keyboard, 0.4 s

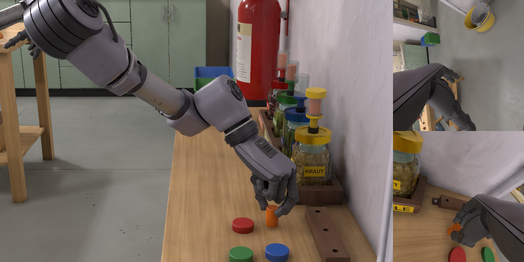R 142 466 921, 0 100 1, 87 0 -50, 17, tips 15 30 124, 22 62 126, 5 62 125, -11 40 63, -27 37 57. L -559 327 1740, -68 73 3, -45 -39 -80, 96, tips 15 12 123, 26 -105 124, 5 -106 125, -16 -106 122, -40 -102 103. Base. Camera 507, 0 33 95, 100 0 0

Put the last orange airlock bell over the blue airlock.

R> d3 r62 w45 k1 e3 x15 ring 0 1 -3 little 0 0 -1
